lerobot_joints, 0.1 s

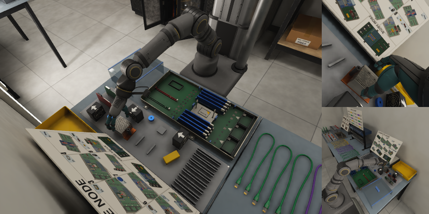R joints 1 31 -10 75 24 31 -26, 656 -45 64, 13 1 -99, 99 5 13, 70, tips 13 -2 104, 18 80 105, 4 81 105. Torso joints 367. Base. Camera 823 341 684, -42 -40 -81, -63 77 -5
{"j1.pos": 1.1, "j2.pos": 31.4, "j3.pos": -9.9, "j4.pos": 75.2, "j5.pos": 24.4, "j6.pos": 31.3, "j7.pos": -26.2, "grip.pos": 86, "thumb_x.pos": 12.6, "thumb_y.pos": -1.8, "thumb_z.pos": 104.3, "index_x.pos": 17.9, "index_y.pos": 80.0, "index_z.pos": 105.5, "middle_x.pos": 3.5, "middle_y.pos": 80.6, "middle_z.pos": 105.2, "t1.pos": 367.3, "forward.pos": 0.0, "left.pos": 0.0, "turn_left.pos": 0.0}

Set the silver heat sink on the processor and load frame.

{"j1.pos": 1.9, "j2.pos": 32.4, "j3.pos": -8.6, "j4.pos": 77.2, "j5.pos": 25.4, "j6.pos": 28.4, "j7.pos": -27.8, "grip.pos": 86, "thumb_x.pos": 12.8, "thumb_y.pos": -2.3, "thumb_z.pos": 104.5, "index_x.pos": 17.9, "index_y.pos": 80.2, "index_z.pos": 105.4, "middle_x.pos": 3.5, "middle_y.pos": 81.1, "middle_z.pos": 105.2, "t1.pos": 367.2, "forward.pos": -0.1, "left.pos": 0.0, "turn_left.pos": 0.0}
